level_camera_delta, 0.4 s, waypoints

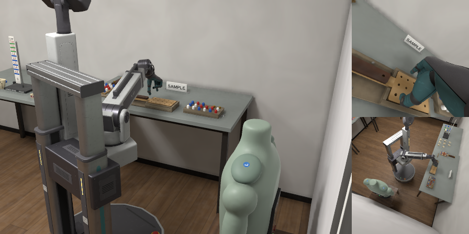R -129 792 2231, -1 100 0, 55 0 84, 37, tips 15 10 122, 15 89 122, 6 36 87, -8 31 78, -18 32 70. Base. Camera 1673, 1 40 92, 100 -2 0

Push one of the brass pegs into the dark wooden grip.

R591497453500518500485t500508500i500484501m500500500r500500500l501500499 B500500500
